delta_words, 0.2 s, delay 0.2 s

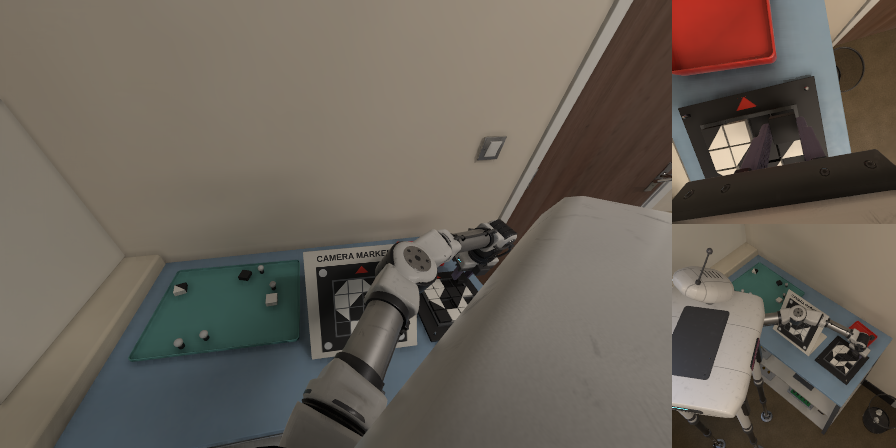R 431 604 511, -2 98 20, 99 -1 12, 35. Base. Head -40 37. Camera 667, 0 60 80, 100 0 0

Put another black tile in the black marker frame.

R down 17 close 35
